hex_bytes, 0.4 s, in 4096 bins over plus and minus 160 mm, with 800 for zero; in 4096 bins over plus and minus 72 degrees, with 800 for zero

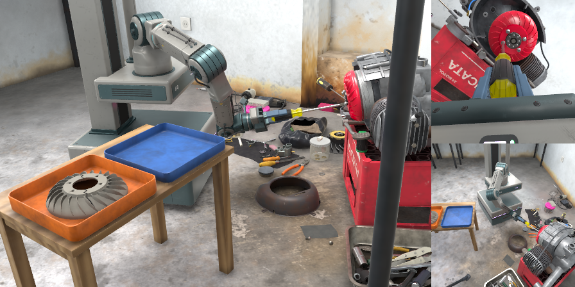R 217 618 1569, 98 -18 -12, -22 -77 -59, 31. Base. Camera 952, -2 42 91, 100 6 0

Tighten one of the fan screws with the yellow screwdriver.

7F2827805800800800CEF800800800
